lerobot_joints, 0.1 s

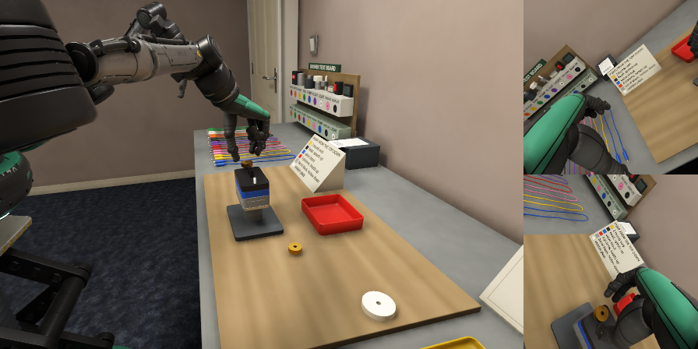R joints 120 22 -96 93 81 -60 43, 563 64 966, 1 0 -100, 83 56 0, 41, tips 15 19 125, 24 74 125, 6 75 125, -10 40 66, -22 39 60. L joints 97 78 -50 116 82 -91 35, 489 325 1067, 0 0 -100, -100 0 0, 96, tips 15 12 123, 21 -106 124, 4 -106 125, -12 -107 122, -28 -104 102. Torso joints 167. Camera 472 -537 1165, 19 90 -39, 98 -22 -3
{"right_j1.pos": 119.9, "right_j2.pos": 22.1, "right_j3.pos": -96.2, "right_j4.pos": 93.0, "right_j5.pos": 81.2, "right_j6.pos": -60.5, "right_j7.pos": 42.6, "right_grip.pos": 42, "right_thumb_x.pos": 14.9, "right_thumb_y.pos": 18.8, "right_thumb_z.pos": 124.6, "right_index_x.pos": 24.2, "right_index_y.pos": 74.3, "right_index_z.pos": 125.2, "right_middle_x.pos": 6.2, "right_middle_y.pos": 74.7, "right_middle_z.pos": 125.3, "right_ring_x.pos": -9.6, "right_ring_y.pos": 39.9, "right_ring_z.pos": 65.7, "right_little_x.pos": -21.7, "right_little_y.pos": 38.7, "right_little_z.pos": 59.7, "left_j1.pos": 97.0, "left_j2.pos": 78.1, "left_j3.pos": -50.0, "left_j4.pos": 115.8, "left_j5.pos": 81.8, "left_j6.pos": -91.4, "left_j7.pos": 34.6, "left_grip.pos": 100, "left_thumb_x.pos": 15.1, "left_thumb_y.pos": 12.0, "left_thumb_z.pos": 123.1, "left_index_x.pos": 21.1, "left_index_y.pos": -105.7, "left_index_z.pos": 124.2, "left_middle_x.pos": 4.0, "left_middle_y.pos": -106.2, "left_middle_z.pos": 125.3, "left_ring_x.pos": -12.5, "left_ring_y.pos": -106.9, "left_ring_z.pos": 121.5, "left_little_x.pos": -28.1, "left_little_y.pos": -104.4, "left_little_z.pos": 102.2, "t1.pos": 167.1}

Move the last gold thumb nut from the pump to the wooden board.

{"right_j1.pos": 124.0, "right_j2.pos": 15.9, "right_j3.pos": -100.0, "right_j4.pos": 92.6, "right_j5.pos": 74.4, "right_j6.pos": -71.6, "right_j7.pos": 72.3, "right_grip.pos": 42, "right_thumb_x.pos": 14.8, "right_thumb_y.pos": 19.3, "right_thumb_z.pos": 124.6, "right_index_x.pos": 24.2, "right_index_y.pos": 74.1, "right_index_z.pos": 125.2, "right_middle_x.pos": 6.2, "right_middle_y.pos": 74.2, "right_middle_z.pos": 125.3, "right_ring_x.pos": -9.6, "right_ring_y.pos": 39.9, "right_ring_z.pos": 65.8, "right_little_x.pos": -21.5, "right_little_y.pos": 38.7, "right_little_z.pos": 59.7, "left_j1.pos": 96.9, "left_j2.pos": 78.2, "left_j3.pos": -50.0, "left_j4.pos": 115.8, "left_j5.pos": 81.8, "left_j6.pos": -91.3, "left_j7.pos": 34.6, "left_grip.pos": 100, "left_thumb_x.pos": 15.1, "left_thumb_y.pos": 12.0, "left_thumb_z.pos": 123.1, "left_index_x.pos": 21.1, "left_index_y.pos": -105.7, "left_index_z.pos": 124.2, "left_middle_x.pos": 4.0, "left_middle_y.pos": -106.2, "left_middle_z.pos": 125.3, "left_ring_x.pos": -12.5, "left_ring_y.pos": -106.9, "left_ring_z.pos": 121.5, "left_little_x.pos": -28.1, "left_little_y.pos": -104.4, "left_little_z.pos": 102.2, "t1.pos": 167.6}
